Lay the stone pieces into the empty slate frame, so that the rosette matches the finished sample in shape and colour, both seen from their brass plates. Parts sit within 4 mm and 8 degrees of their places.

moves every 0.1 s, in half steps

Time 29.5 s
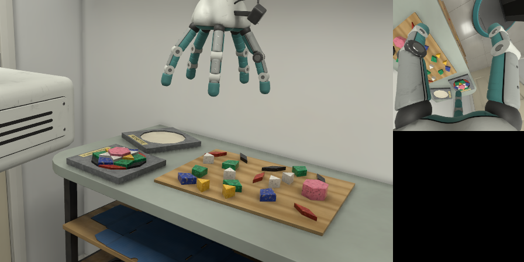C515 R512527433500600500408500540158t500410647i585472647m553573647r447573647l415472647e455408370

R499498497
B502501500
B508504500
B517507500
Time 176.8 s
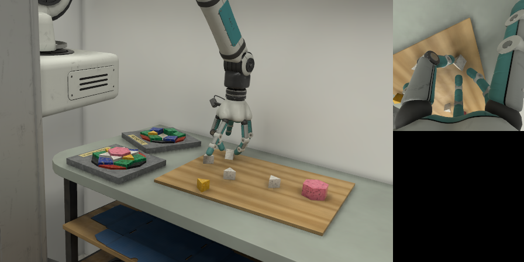C515 R534593540500600500595500469037t500473647i612464630m516522647r485522646l388464630e487461481

R501452496
R510456496
R516466491
R513480494
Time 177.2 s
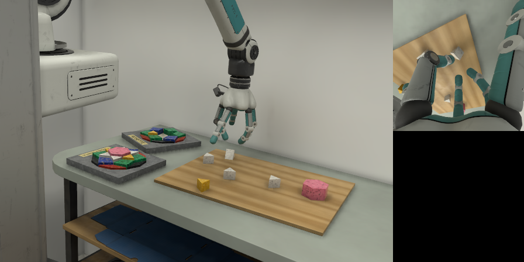C515 R537584539500600500595500469037t500473647i612463630m516522647r485522646l387464629e486455479

hold
hold
hold
R499498497500484500500
R499498497500466500500
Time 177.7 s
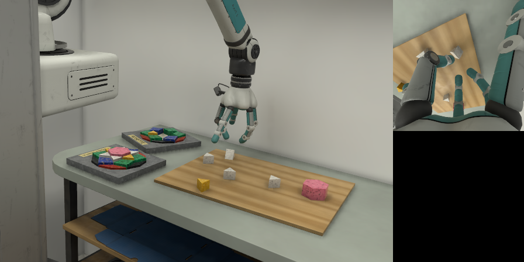C515 R537583539500600500596500473037t500473647i612463629m516522647r485522646l387464629e486455479

R499498497501448498500
R498498499501432498500
R498498499500422500500
R501498498500416500500
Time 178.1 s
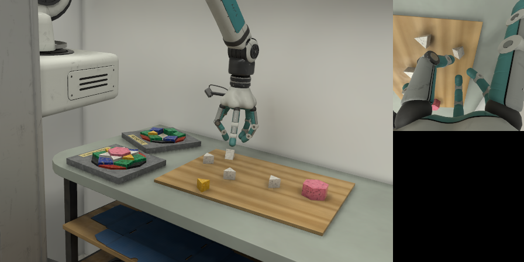C515 R537583539500600500598500521037t500473647i612463629m516522647r485522646l387464629e486455479

R501498498500414500500
R499498497500414500500
R499498497500414500500
R499498497500414500500
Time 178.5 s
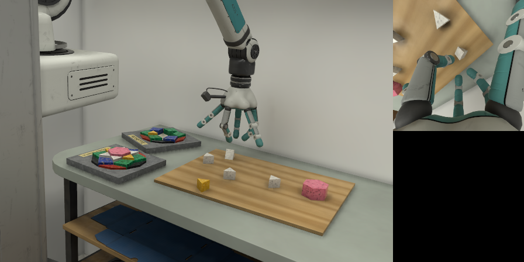C515 R537584539500600500565500576037t500473647i612463629m516522647r485522646l387464629e486455478

R501498498500414500500
R501498498500414500500
R498498499500414500500
R498498499500414500500
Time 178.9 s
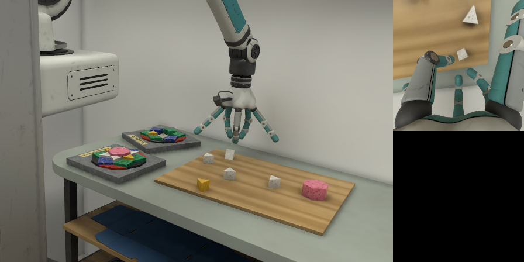C515 R537583539500600500505500600037t500473647i612463629m516522647r485522646l387464629e486455478

R499498497500414500500
R499498497500414500500
R499498497500414500500
R499498497500416500500
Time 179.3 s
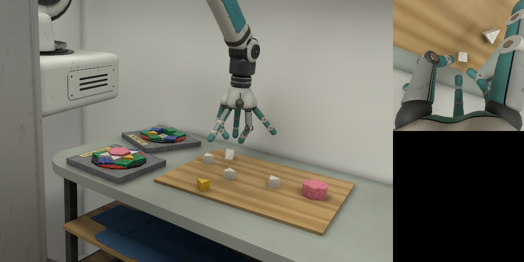C515 R537583539499600500443500582037t500473647i612463629m516522647r485522646l387464629e486455478

R501498498500420500500
R501498498501426498500
R499498497501440498500
R498496499500458500500
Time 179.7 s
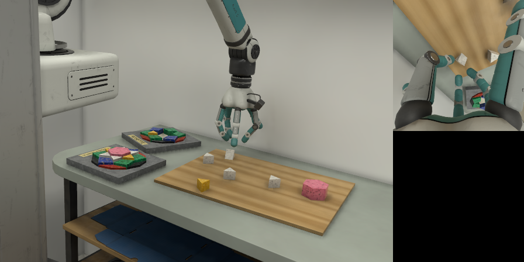C515 R537583539500600500409500541037t500473647i612463629m516522647r485522646l387464629e486455478

R498498499500478500500
hold
R499498497
R499498497500500500500
hold
R498500499
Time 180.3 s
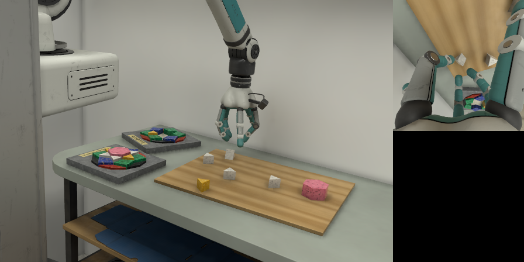C515 R537584539500600500405500531037t500473647i612463629m516522647r485522646l387464629e486455479

R490510504500494500500
R480522507500488500500
R484536507
R495544502500496500500
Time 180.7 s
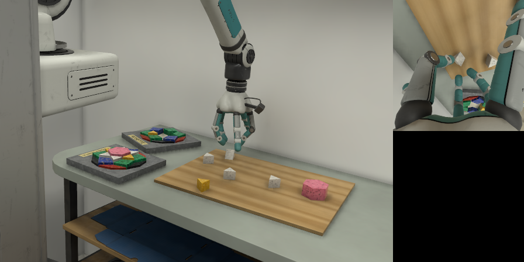C515 R534588540500600500403500526037t500473647i612463629m516522647r485522646l387464629e486458481

R499538497
R500526496t500502500m499498500r500499501
R501512498t500505500m497496500r502497501
R501504498t500505500m497496500r502496500
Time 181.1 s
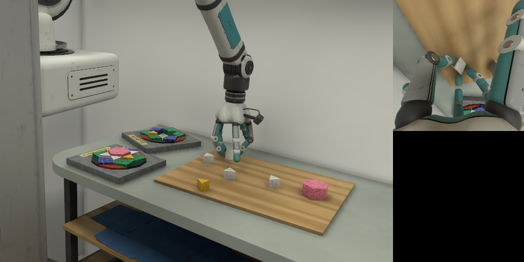C515 R534595540500600499403500525035t500475647i612463629m515520647r485521647l387464629e487463482

Rt500505500m497496500r503495500
Rt500505500m497496500r503495500
Rt500505500m497496500r503496500
Rt500505500m497495500r504495500
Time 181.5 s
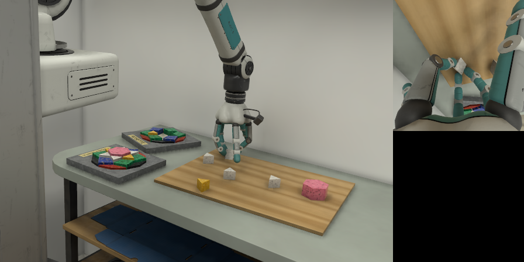C515 R534595540500600500403500525023t500481647i612463629m512516647r488516647l387464629e487463482

Rt500501499m499499499r502498499
Rt500504497i499500501m497497497r503496497l501500501
Rt500508495i496502504m495494495r505494495l505501504
Ri492503507l506502505
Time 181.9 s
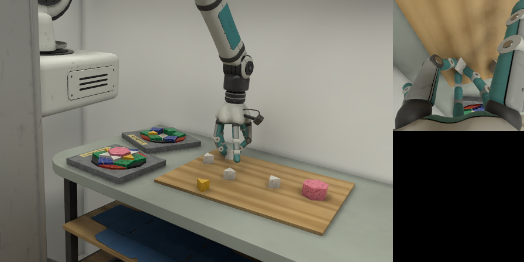C515 R534595540500600500403500525021t500482646i612464630m511515646r489515647l388464630e487463482

Rm496495497l506502505
Ri493502506m496496498l506502505
R498500499501500498500i494502505m495496498l506502505
R496500499499500491500i494502504l506502505
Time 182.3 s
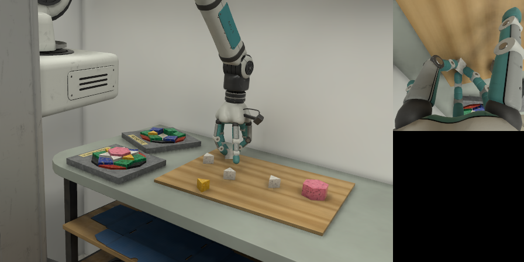C515 R534595540500600500403500525018t500484645i603466637m511514646r489514646l396466637e487463482

R494498500496500483500t500504498i497501502l506502504
R491498501493500475500
R489498500491500468500
R487500501490500466500i503499498m494496496r506496497l504501502
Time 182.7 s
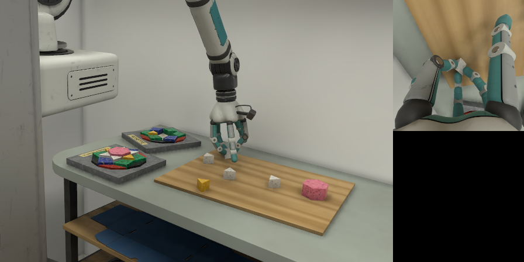C515 R533595540517598495405518525018t500484645i597469642m511514646r489514646l402468641e481460485

R487500501491500464500l505501503
R488500502491500462500
R488502502491500462500m494497497r506497497l504501502
R489502500491500464500
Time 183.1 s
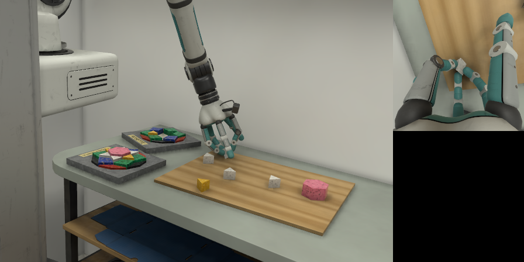C515 R531594541539591489412541523018t500484645i598468641m511514646r489514646l406469643e473460490

R489502500492500467500
R494502500496500479500l502501501
R498500499
hold
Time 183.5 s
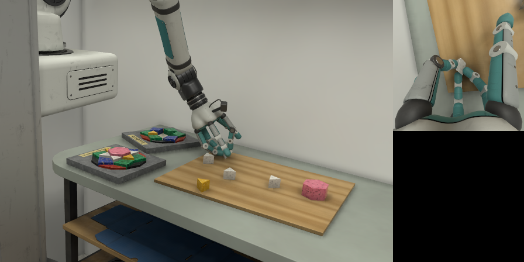C515 R530594541556582485421558521017t500484645i599468641m511514646r489514646l409470644e469463493

hold
R494500500500500504500t500502499i501500500m497498499r503499499
R488498502502500512500t500499500m500499500r500499500l499500500
R487498501504500517500m501501500r499501500
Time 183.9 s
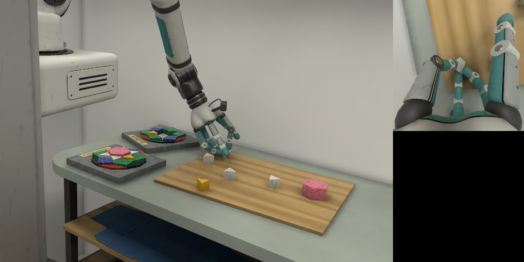C515 R528594542553584486419555521016t500485645i598468641m509513646r491513645l409470645e469462493

R489500500505500519500m501501500
R491498501506500517500i499500501m501502500
R489498500504500517500m501501500l501500500
R489498500504500512500t500496500i499500501m503503500r498503500
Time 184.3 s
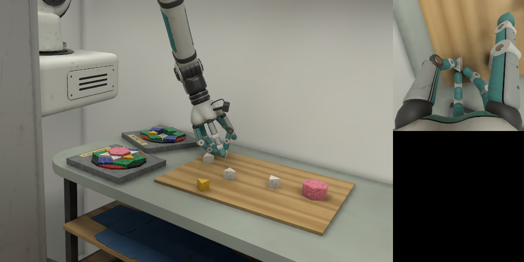C515 R526594542543590489413545523019t500483645i599468641m511514646r489514645l408470645e471459491

R489500500503500508500t500492500i504498497m505506501r495506501l493498496
R487500499t500487501i506498495m505508501r494508501l487496492
R489494500499500502500t500494501m501503501r499502501l484495490
R494474500t500495501i505499497m501503501r499503501
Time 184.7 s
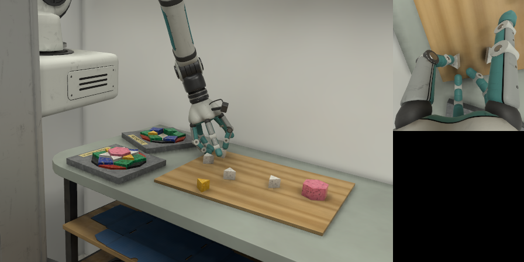C515 R523594543538592490411540523037t500472646i601467639m515521646r484520646l399467639e470458490

R501454498501500503500t500497500i511497491m503504500r498504500l491497492
R509456495505500515500t500498500i510497492m503504500l494498494
R518470492506500528500i508497493l495498495
R525476493508500533500i504498496l496499497
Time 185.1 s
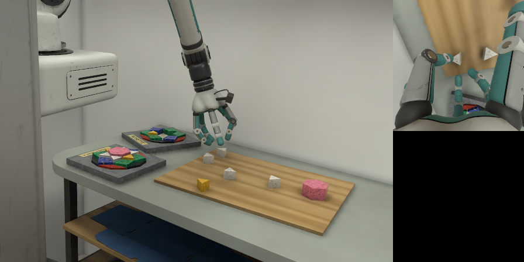C515 R524586543528596492408530524043t500470646i610464632m517524647r483524646l390464631e473452486

R525476493509500536500
R523476492509500536500
R521478491511500532500i502500498
R513486494507500520500
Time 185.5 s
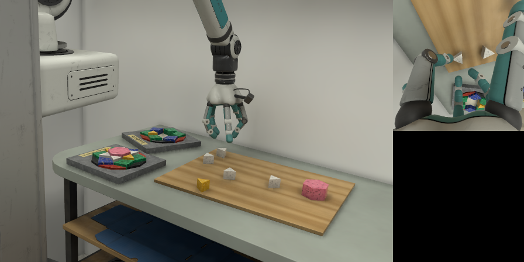C515 R528582542503600499403503526044t500470646i611464631m518524647r482524646l387464629e481451480

Ri503499497
hold
R498498499500500500500
Rt500501500i502499498m499498500r501499500
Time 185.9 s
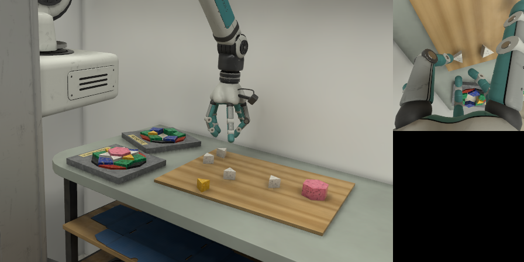C515 R529581542500600500403500525044t500470646i611464631m518524647r482524646l387464630e482452480

R496498499t500504500m497496500r502496500
R494498500t500504500m497496500
Rt500504500i501500499m497496500r503496500
Rt500504500m497496500r503497500
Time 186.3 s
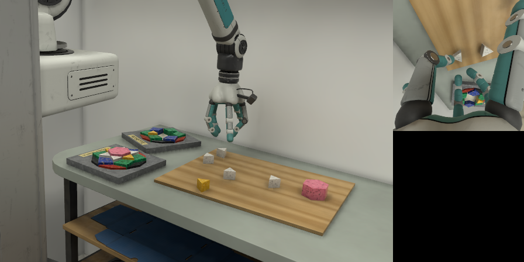C515 R528581542500600500403500526036t500474646i612463630m515521647r484521646l387464630e482452480

Rt500504500r503497500
Rt500502499i501500499m498498499r501498499
R499502497t500501500m499499500r500499500
R499522497t500501500m499498499r500499500
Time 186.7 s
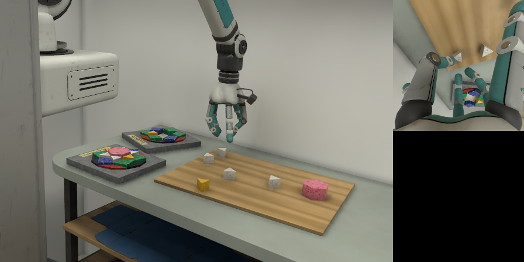C515 R528582542500600500403500526029t500477646i611464631m513518646r487518646l387464630e482452480

R499542497t500505498i501500499m497495498r503496498l501500501
R501550498t500500501i502499498m500500501r501500500l500500499
R501546498t500501500m499499500r501500500
R499532497t500503499i501500499m498497499r502498499l501500501
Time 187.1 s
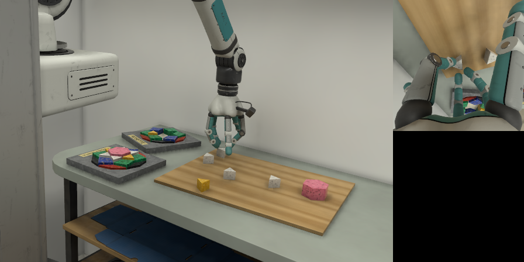C515 R528592542500600500403500525025t500478646i611464631m512516646r488517646l390464631e484459482

R499514497t500502500i502499498m499498500r500499501l498499498
R499504497t500503501m498497501r502497501
Rt500502501m498498501l497499497
Rt500504500m497497500r502497500
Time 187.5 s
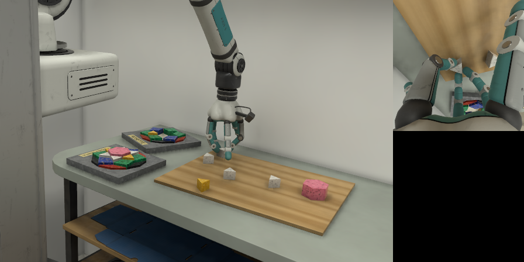C515 R528594542500600500403500526021t500481646i611464631m510514647r489515647l390464632e484460483

Rt500505500m496495500r503496500
Rt500501500m499499499r501499499
Rt500505497i499500500m496495496r503496497l499500499
R501496498t500510493i496501503m494492493r506492494l502501502
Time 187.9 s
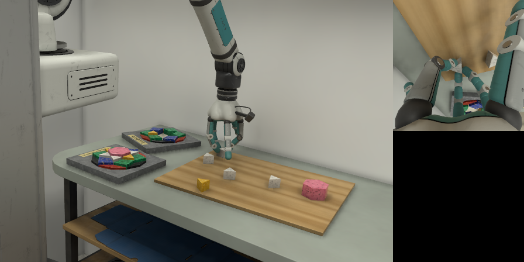C515 R528594542500600500403500526017t500483647i612463630m509512647r490514647l390464632e484460483

R501482498t500512492i493502506m492490493r507491494l505502504
R496464500500502500500i494502505m493491494l507502505
R480446512t500511494i496502503r507491494l507502505
R460442525500504500500i497501502l506502504
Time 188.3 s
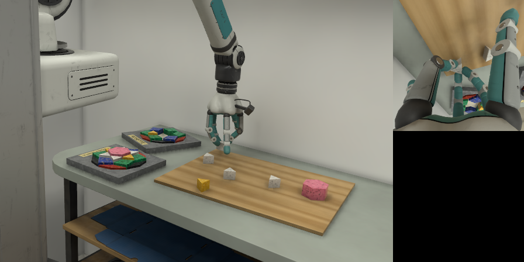C515 R527587543500600500404500526015t500485645i602467639m509511646r490513646l397466637e482455482

R435458543500506500500l506502504
R418480555500508500500l506502504
R410494559500508500500i502500499m492491494l507502504
R412498559500508500500r508492494l507502504
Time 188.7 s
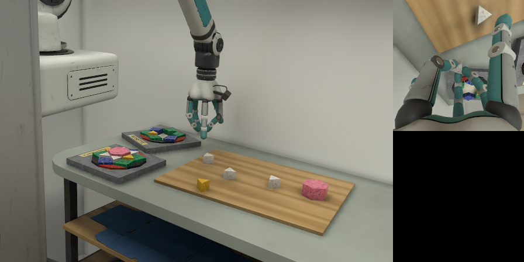C515 R510582554500600500405500532015t500485645i597468642m509511646r490513646l403469641e473452486

R412498559502508501500
R412498559501508503500l504502502
R412498558499508502500
R412498558500508500500
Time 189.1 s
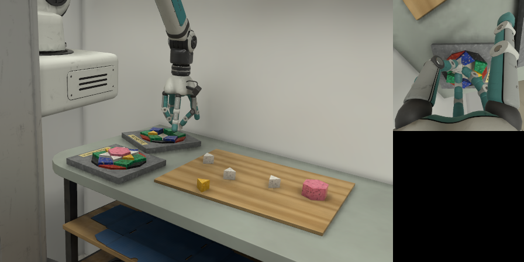C515 R493582566500600500407500537015t500485645i599468640m509511646r490513646l409470644e463456493

R416500555502508501500l502500501
R425504548502508501500
R448510533502506501500
R471514519500504500500
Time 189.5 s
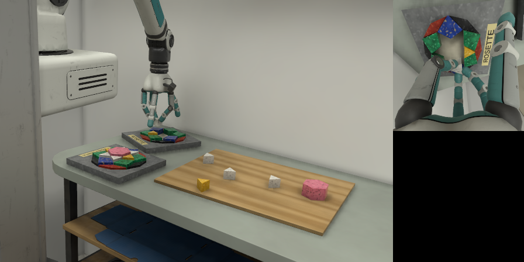C515 R475583578500600500410500543015t500485645i600468640m509511646r490513646l411471645e454461497

R489510506
R498502499502502501500
hold
hold
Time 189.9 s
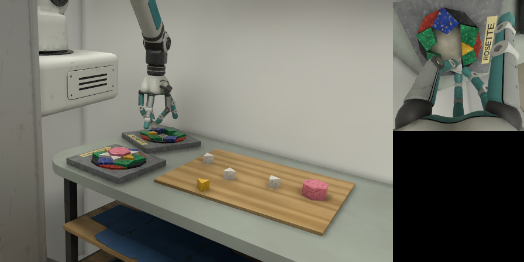C515 R473585580500600500410500544015t500485645i600468640m509511646r490513646l411471645e454463498

hold
hold
R503498497
R503496497
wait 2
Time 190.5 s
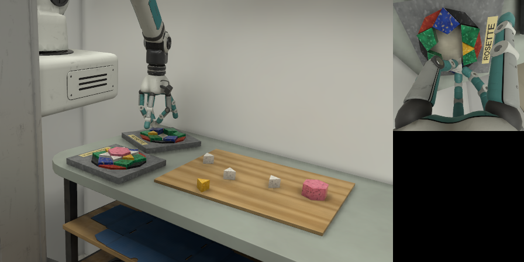C515 R473585580500600500410500544015t500485645i600468640m509511646r490513646l411471645e454463498

hold
R501506496
R502514494
R502522494
R501524496
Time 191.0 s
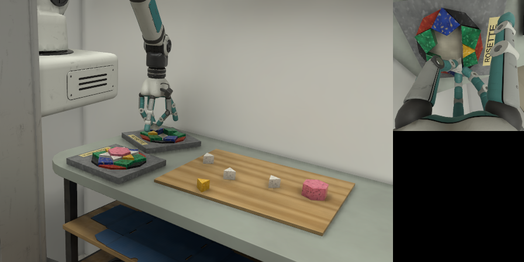C515 R473587579500600500410500544015t500485645i600468640m509511646r490513646l411471645e454465499

R501520496
R499512497
R496506500m491491493r509492494
R493500501500502500500t500508496m493493495r507494496
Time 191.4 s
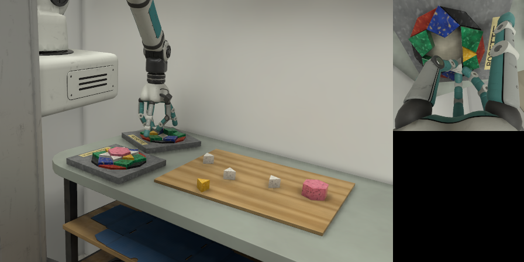C515 R473591579500600500410500544015t500485645i600468640m509511646r490513646l411471645e454467500

R494498500t500503499m498498499r502498499
R498500499t500499500m500501500r499500500
hold
Rt500500499m500501500r500501500
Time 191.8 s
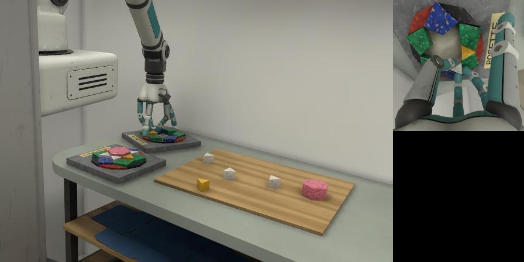C515 R472592580500600500411500545017t500483646i600468640m509512646r489514646l411471645e454468500

Rt500500499m501502500r500501500
Rt500498499m502504500r498503500
Rt500497499m503505500r498504499
R499496497500502500500t500497500r497505500
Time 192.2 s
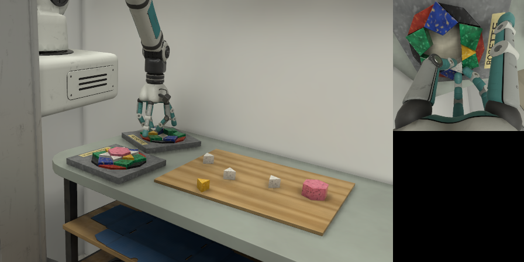C515 R472592580500600500411500545021t500481645i600468640m511514646r488515646l411471645e454468500

R500482496500508500500t500499500m502504501
R502464494500516500500i502499499r500501501l497499499
R517448479502524501500t500500501i506498495l487496493
R534444458500532500500t500499501i505498496l484495490
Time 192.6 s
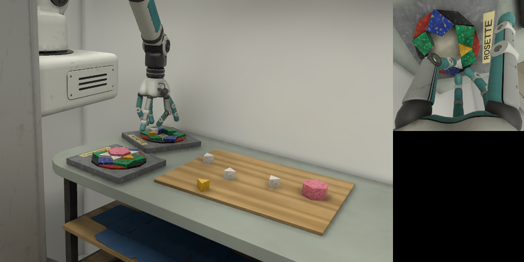C515 R472587579500600500415500552027t500480645i600468640m512517646r487518646l409470645e454462498

R554458435500534500500i510497492l484495489
R566482421500534500500i510497492l488496490
R571496414499534502500i507498494l491497493
R570498416499534502500t500499500i504499496
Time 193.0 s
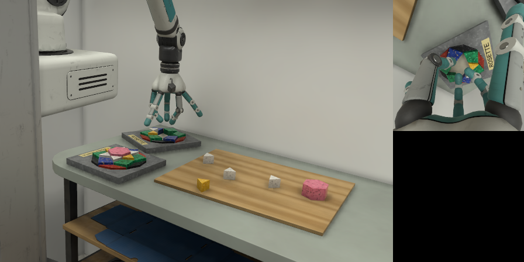C515 R485580565500600500431500573027t500479646i608465634m512517647r487518646l392465633e461450490

R571498414500534500500i504498496l497499497
R571498414498534499500
R573498415498532499500l499500499
R570498416500532500500
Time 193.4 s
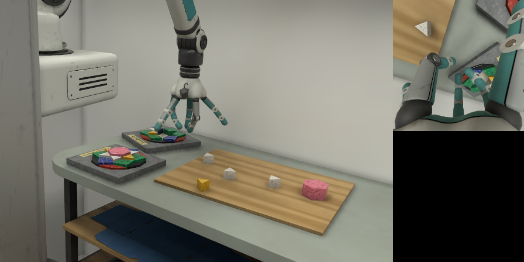C515 R502580545500600500455500589027t500478646i612463630m512517647r487518646l388463629e469443482

R567500419500534500500
R562500426498534499500
R547504441498528499500
R531504461500522500500
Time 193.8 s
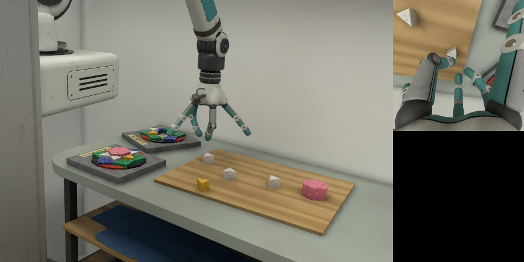C515 R515581529499600500477500597027t500478646i613463629m512517647r487518646l387463629e477440475

R516502481500514500500
R505500493
hold
hold
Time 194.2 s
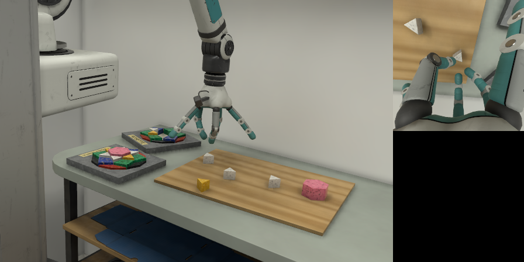C515 R517581527499600500484500599027t500478646i613463629m512517647r487518646l387463629e478440474

hold
hold
R499498497
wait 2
R498522499
R498544499
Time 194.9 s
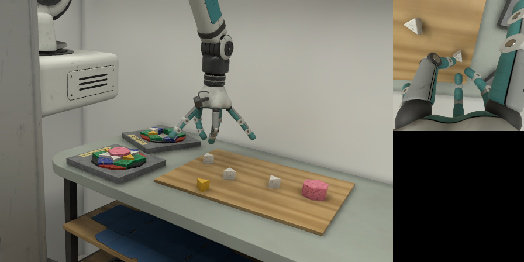C515 R517583527500600500483500599027t500478646i613463629m512517647r487518646l387463629e478441475

R499552497
R501546498501500498500t500501500m499499500r501499500
R499530497t500504500m497496500r503496500
R499514497
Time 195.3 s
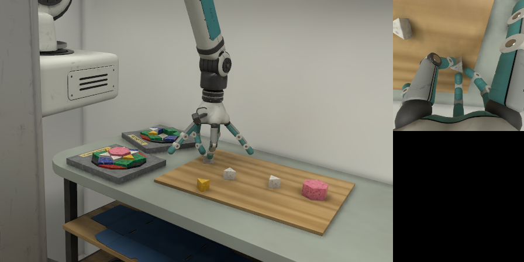C515 R517593527500600500483500599026t500478646i613463629m512517647r488517646l387463629e481448478

R501504498t500504500m497496500r503496500
R501502498t500504501m497495500r503496500
Rt500504501m497495500r503496500
Rt500501499m498498499r501498499
